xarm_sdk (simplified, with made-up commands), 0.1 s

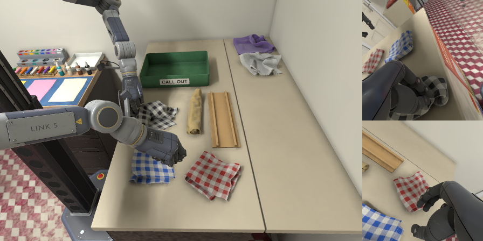R 512 -251 127, -1 10 -99, 100 6 -1, 32, tips 15 23 125, 24 70 126, 6 70 125, -10 41 66, -22 40 59. L 337 52 42, 0 0 -100, -20 98 0, 0, tips 13 -39 125, 23 -46 124, 3 -48 125, -10 -43 56, -22 -42 51. Base. Camera 602 -631 641, -8 71 -70, 100 4 -7
right.set_servo_cartesian([511.9, -250.6, 126.9, -179.7, -6.0, 93.4])
right.set_gripper_position(286)
right.move_thumb(15.0, 22.8, 124.8)
right.move_index(24.0, 69.9, 125.6)
right.move_middle(6.0, 70.4, 125.4)
right.move_ring(-9.7, 40.6, 65.5)
right.move_little(-21.5, 39.6, 59.0)
left.set_servo_cartesian([337.4, 51.7, 42.3, 179.8, 0.2, -168.4])
left.set_gripper_position(0)
left.move_thumb(12.7, -38.8, 125.1)
left.move_index(22.6, -45.9, 124.2)
left.move_middle(3.1, -47.6, 125.4)
left.move_ring(-10.4, -43.4, 56.1)
left.move_little(-21.8, -41.8, 50.6)
base.move(0.0, 0.0, 0.0)

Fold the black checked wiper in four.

right.set_gripper_position(284)
right.move_thumb(15.4, 22.1, 124.1)
right.move_index(24.0, 69.8, 125.6)
right.move_middle(6.0, 70.9, 125.6)
right.move_ring(-9.7, 40.6, 65.7)
right.move_little(-21.4, 39.6, 59.0)
left.set_servo_cartesian([336.4, 52.2, 39.9, 179.9, 0.2, -168.4])
left.move_thumb(16.8, -60.0, 117.0)
left.move_index(21.3, -40.9, 121.3)
left.move_middle(4.8, -38.2, 120.0)
left.move_ring(-10.6, -43.6, 56.0)
left.move_little(-21.3, -41.8, 50.5)
